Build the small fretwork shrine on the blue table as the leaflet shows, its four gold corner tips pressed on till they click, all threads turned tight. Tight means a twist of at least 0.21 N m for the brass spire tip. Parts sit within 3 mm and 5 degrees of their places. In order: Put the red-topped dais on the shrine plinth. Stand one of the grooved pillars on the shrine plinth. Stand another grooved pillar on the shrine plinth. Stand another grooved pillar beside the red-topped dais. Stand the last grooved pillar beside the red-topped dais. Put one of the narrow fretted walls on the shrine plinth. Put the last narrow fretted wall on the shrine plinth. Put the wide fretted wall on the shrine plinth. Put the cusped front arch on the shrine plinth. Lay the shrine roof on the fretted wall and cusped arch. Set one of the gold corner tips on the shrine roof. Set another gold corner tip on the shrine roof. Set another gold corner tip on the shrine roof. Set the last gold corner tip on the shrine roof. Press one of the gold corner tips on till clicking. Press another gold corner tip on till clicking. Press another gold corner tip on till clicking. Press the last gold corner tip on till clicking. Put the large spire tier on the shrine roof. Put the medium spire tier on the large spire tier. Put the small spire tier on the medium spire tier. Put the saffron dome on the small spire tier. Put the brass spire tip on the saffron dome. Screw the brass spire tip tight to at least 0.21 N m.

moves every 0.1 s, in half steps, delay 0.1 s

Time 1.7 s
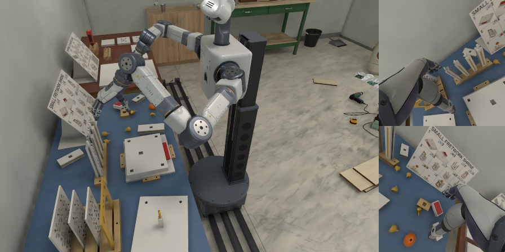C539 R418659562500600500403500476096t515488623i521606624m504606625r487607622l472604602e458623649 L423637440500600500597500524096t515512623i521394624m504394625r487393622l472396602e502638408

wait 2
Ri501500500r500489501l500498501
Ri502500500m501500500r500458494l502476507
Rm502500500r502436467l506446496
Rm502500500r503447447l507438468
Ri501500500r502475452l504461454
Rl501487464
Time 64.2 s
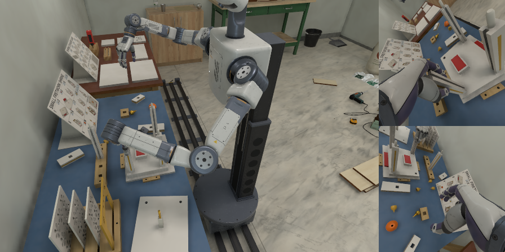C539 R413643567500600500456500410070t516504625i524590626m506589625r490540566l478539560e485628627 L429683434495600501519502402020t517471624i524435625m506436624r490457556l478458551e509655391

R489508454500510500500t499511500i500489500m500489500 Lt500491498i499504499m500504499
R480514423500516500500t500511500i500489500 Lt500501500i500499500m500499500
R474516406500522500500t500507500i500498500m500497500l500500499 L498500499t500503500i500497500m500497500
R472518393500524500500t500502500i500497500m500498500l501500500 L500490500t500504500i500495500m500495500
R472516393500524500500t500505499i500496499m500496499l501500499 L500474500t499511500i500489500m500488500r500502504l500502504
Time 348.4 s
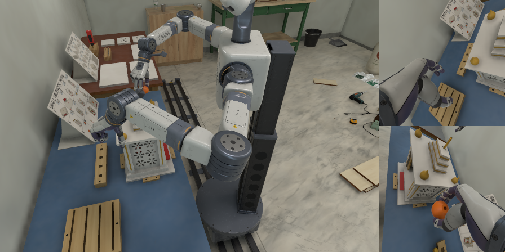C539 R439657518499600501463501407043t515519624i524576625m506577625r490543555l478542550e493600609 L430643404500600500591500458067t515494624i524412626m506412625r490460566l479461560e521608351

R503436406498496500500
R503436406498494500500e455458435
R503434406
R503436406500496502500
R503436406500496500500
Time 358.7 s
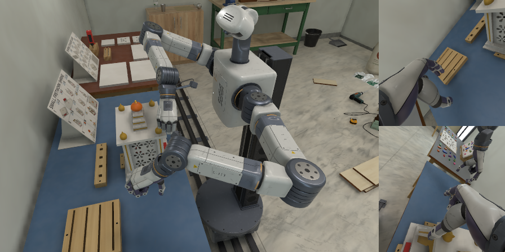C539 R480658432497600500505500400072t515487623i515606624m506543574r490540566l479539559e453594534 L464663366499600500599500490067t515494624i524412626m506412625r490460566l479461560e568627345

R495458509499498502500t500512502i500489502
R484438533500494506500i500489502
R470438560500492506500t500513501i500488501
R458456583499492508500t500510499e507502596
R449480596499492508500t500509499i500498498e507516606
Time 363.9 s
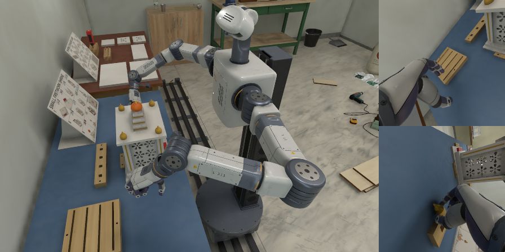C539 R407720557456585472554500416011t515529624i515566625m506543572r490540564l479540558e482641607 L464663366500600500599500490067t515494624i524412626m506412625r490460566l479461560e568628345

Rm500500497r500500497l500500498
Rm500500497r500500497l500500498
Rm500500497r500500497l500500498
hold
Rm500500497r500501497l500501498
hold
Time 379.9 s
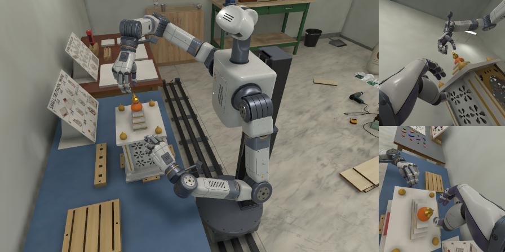C539 R439623464500600500473500404039t515520624i524574625m506574625r490540567l478539559e459592566 L459667425432526569518597482038t515480624i524427625m506427625r490460566l479461560e566709402

hold
hold
L491500507t500497500m500501500
L482498515t501491499i500503500m500503500r500500499l500499499
L472498526t500496499i500501500m500501500r500499500l501500500
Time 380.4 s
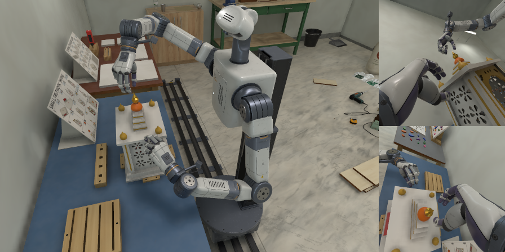C539 R439623464500600500473500404039t515520624i524574625m506574625r490540567l478539559e459592566 L458667425432525569518597482037t515479624i524427625m506427625r490460566l479461560e566709402

L465498532t501491498i500505499m500504499r500499498l500500498e471502498
L468498531498500499500t500504500i500500501m500500501r500500501l500500501e473500497
L477500522t500499501i500504501m500505501
L489502513i500503501m500504501
Li500506500m500506500
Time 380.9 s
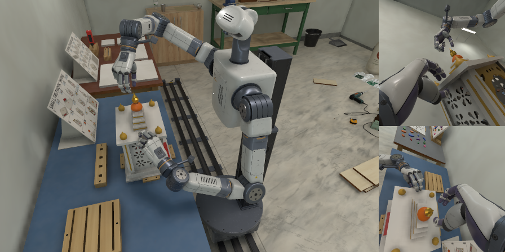C539 R439623464500600500473500404039t515520624i524574625m506574625r490540567l478539559e459592566 L451667432433526569518596481029t515474624i524430626m506430626r490460566l478461559e559709403

L500502500t500496500i500506499m500506499
Lt499496500
Lt499496500i500506500m500505500
Lt500496500m500505500
Lt500496500i500499500m500499500
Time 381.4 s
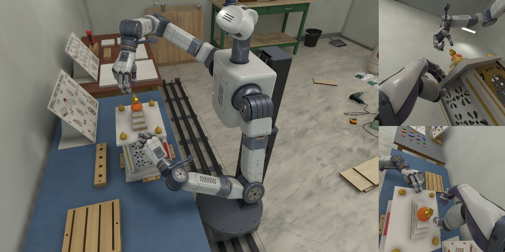C539 R439623464500600500473500404039t515520624i524574625m506574625r490540567l478539559e459592566 L450667433432526569518596481017t515469624i524438625m506438625r490460566l478461560e559709403

Lt500496500m500499499
Lt500496500
Lt500496500
Lt500496500
hold
Lt501487495i499506498m500506498r500500499l501500499
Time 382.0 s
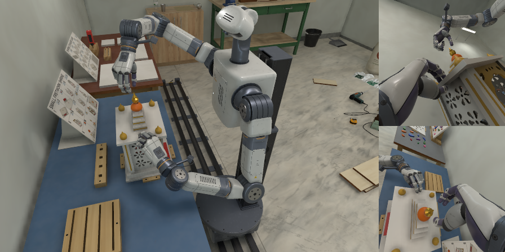C539 R439623464500600500473500404039t515520624i524574625m506574625r490540567l478539559e459592566 L450667433432526569518596481011t515463625i524437625m506437625r490460566l478461560e559709403

Lt503474488i498513495m499513494r500500497l501500497
Lt505465481i497518493m499517492
Lr500500497
Lm500516492r500500497l501500497
hold
L500498500501500498500r500500497
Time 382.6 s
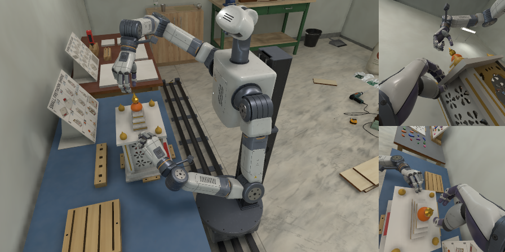C539 R439623464500600500473500404039t515520624i524574625m506574625r490540567l478539559e459592566 L450667433432526569518597481007t515461624i523439624m506439624r490460562l479461556e559709403

Lr500500497l500500498
hold
Lr500499497l500500498
hold
hold
Lr499499499l500499499
hold
L502498501
Lr500499499l500499499
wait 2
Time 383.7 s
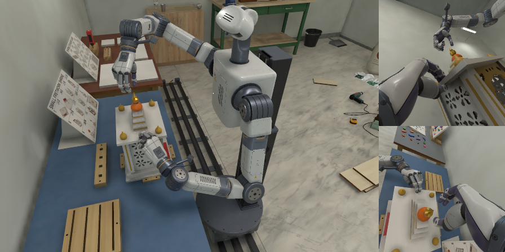C539 R439623464500600500473500404039t515520624i524574625m506574625r490540567l478539559e459592566 L450667433432526569518597481007t515461624i523439624m507439624r490458556l478459551e559709403

R504514499
R509530499
R511548498 Li499515494r500499500l500499500
R511556498
R508550501
R504536501500494500500
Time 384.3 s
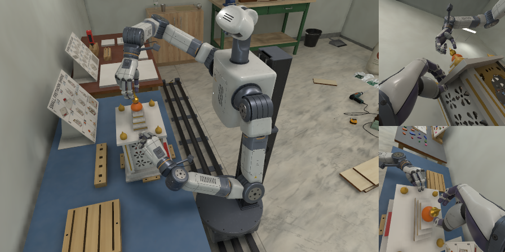C539 R440632463500600500473500404039t515520624i524574625m506574625r490540567l478539559e458596567 L450667433432526569518597481007t516461624i524440624m507439624r490457556l478458551e559709403

R502518501500460500500 Lt504466481i497514495
R500506500500420500500
R498502499500396500500
R498502499500386500500
R501500498500382500500e469536408
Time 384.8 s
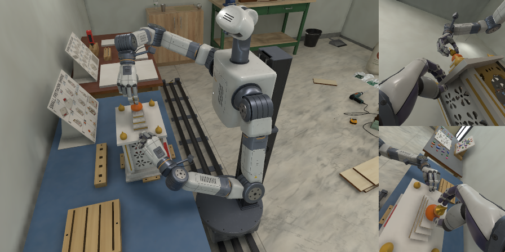C539 R441636464500600500517500402039t515520624i524574625m506574625r490540567l478539559e453606564 L450667433432526569518597481007t516461624i525439625m508439624r490457556l478458551e559709403

R503498499500380500500
R503498499500382500500
R500500500501384498500e494504385
R500500500503418499500
R502498501502462501500
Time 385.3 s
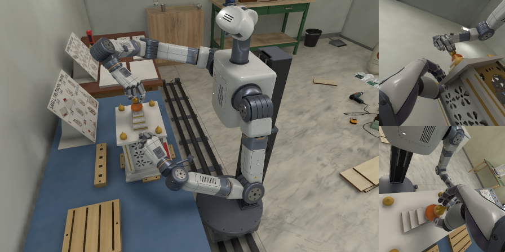C539 R441637463500600499593499463039t515520624i524574625m506574625r490540567l478539559e448613539 L450667433432526569518597481007t516461624i525439625m508439624r490457556l478458551e559710403

hold
Rt500503500i500496500m500497500
R500500500t500505500i500495500m500495500
Ri500495500
Rt500504500i500495500m500495500
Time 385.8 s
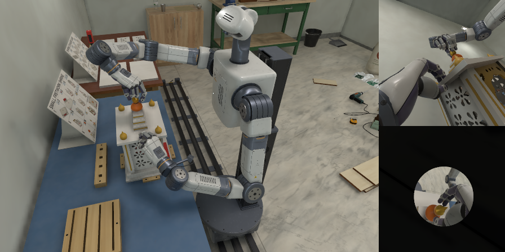C539 R441636464500600499598500480034t515522624i524571625m506572625r490540567l478539559e448612534 L450667433432526569518597481007t516461624i525439625m508439624r490457556l478458551e559709403

Rt500504500i500495500m500495500
Rt500504500i500495500m500495500
Rt500504500i500495500m500495500
Rt500499500i500499500m500495500
Rt500502499i500498499m500499499
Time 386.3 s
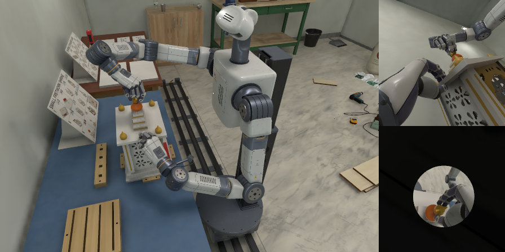C539 R441636463500600500598500479023t515527625i524565626m506564626r490540567l478539559e448612534 L450667433432526569518597482007t516461624i525439625m508439624r490457556l478458551e559709403

Rt501510497i499495498m500497498r500500498l501500499
Rt501519495i499491498m500494497r500500497l501500497
Rt502521494i498489497m500491497
Rr500500497
R500500500r500500497l500500498
R500502500500504500500m499491496l501500498
R500502500500538500500r500500497l501501498
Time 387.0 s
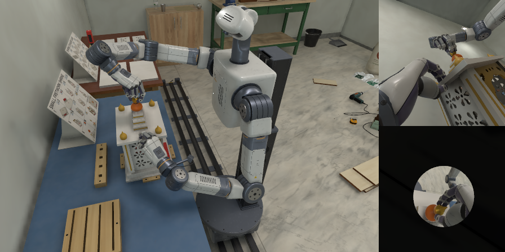C539 R441637463500600500598500479020t515529624i524564626m506563625r490540562l479540556e448612534 L450667433432526569518597482007t516461624i525439625m508439624r490457556l478458551e559709403

R499502502502580501500r500500497l500501498e501500581
R499502504500608500500
R501502504500618500500r500501497l500500498e517482614
R502502501500620500500
R501502498499620502500l500501498
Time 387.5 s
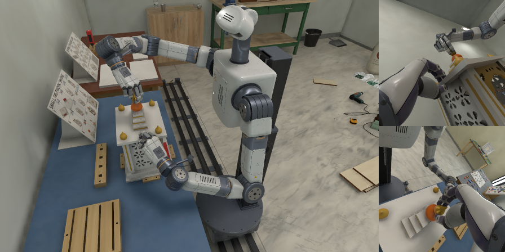C539 R441637464500600501565501424020t515529624i523564625m505563625r490540559l479541553e449611552 L450667433433526569518597481007t516461624i525440625m508439624r490457556l478458551e559709403

R501502498497614501500e535450574
R502500501497608501500m500492497r500501499e541426551
R502500501498602499500 Lt505466481m498516492
R502500501500600500500e539418503
R501502498500600500500r499501499
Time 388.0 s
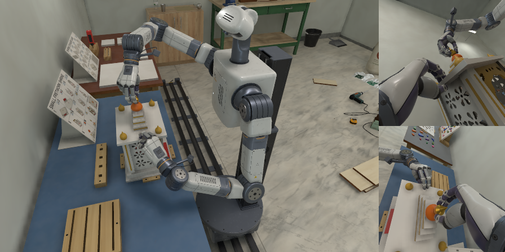C539 R441637464500600501473501404020t515529624i523564625m505563625r490541557l478541551e458597568 L451667433433526569518597481007t516461624i525440625m508439624r490457556l478458551e559709403

R501502498499602502500
R501500498500608500500e530418434
R501500498502612501500
R501500498502616501500e529430394
R501502498502618501500
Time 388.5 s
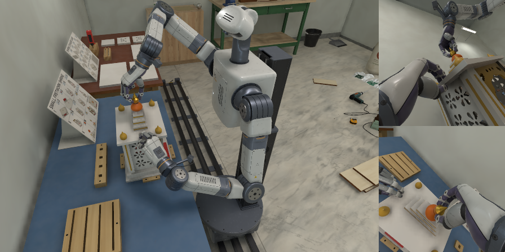C539 R441637464501600500408501462020t514528624i523564625m505563625r490542556l478542551e466577556 L450667433432526569518597481007t516461624i525440624m508439624r490457556l478458551e559709403

R500500500502620501500e528460378
R500500500502620501500
R501500498503620499500
R501502498503620499500e510508393
R501500498503614499500
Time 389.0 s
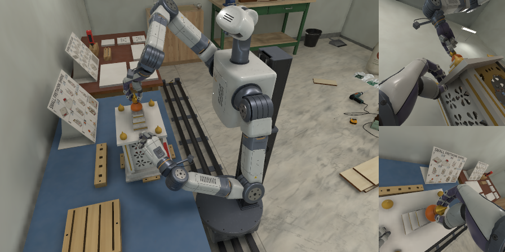C539 R441637464500600499420500559020t514528624i523564625m505563625r490542556l478542551e472569529 L451667433432526569518597481007t516461624i525440625m508439624r490457556l478458551e559710403

R503500499503578499500e494524445
hold
R502500501501508498500
hold
hold
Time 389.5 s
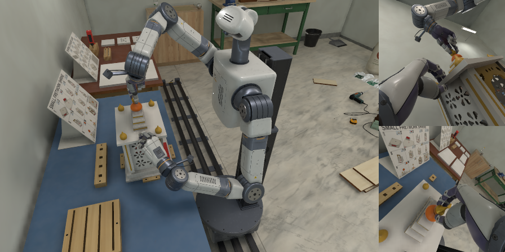C539 R441637464499600500462500593020t514529624i523564625m505563625r490542556l478542551e471572517 L450667433432526569518597481007t516461624i525440625m508439624r490457556l478458551e559710403

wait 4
Rt502512497i499494498m500495498
Rt500502500i500499500m500499500
Rt500498500i500502500m500502500
Rt500496500i500504500m500504500
Rt500493500i500508500m500508500r500499501l500499501
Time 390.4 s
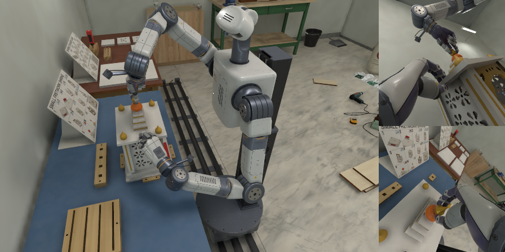C539 R441637463500600500463500593023t514527624i524566626m505565625r490542556l478542551e471572517 L450667433432526569518597481007t516461624i525440625m508439624r490457556l478458551e559710403

Rt501493500i500508500m500509500r501497503l501498503
R500500500t501496500i500505500m501506500r500499506l501498505
Ri500501500m501502500r500499505
hold
Rr500500502l500500502 Lt506465481
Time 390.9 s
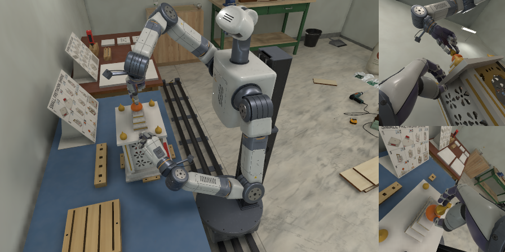C539 R441637463500600500463500593038t515520624i524573626m506573625r490540562l479539556e471573517 L450667433433526569518597481007t516461624i525440625m508439624r490457556l478458551e559710403

R500498500500482500500r500500502
R500498500500440500500r500500502l500500502
R501498503500404500500r500500502
R501500503498386499500r500500502l500500502e493486591
R501500503498382499500r500500502
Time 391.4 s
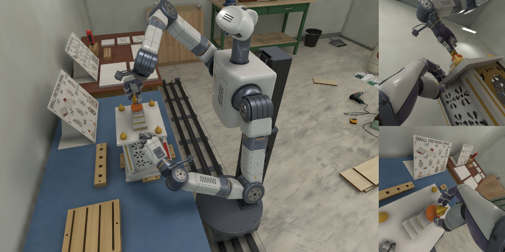C539 R441637463500600500426500567037t515520624i524573626m506573625r490540564l478539558e471571524 L451667433433526569518597481007t516461624i525440625m508439624r490457556l478458551e559710403

R500498500500382500500
R500500500500382500500e478530615
R500500500498382499500l501500500
R501500503498384499500
R499500502498388499500e475568595
